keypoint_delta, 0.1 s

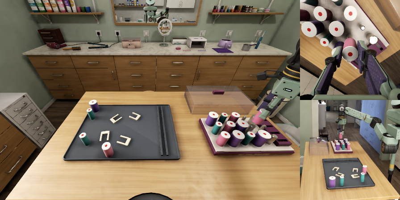R 440 317 322, 0 100 0, 70 0 71, 30. Base. Camera 474, 0 63 78, 100 0 0

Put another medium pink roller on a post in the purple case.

R500515500507500507493500493 B500500500
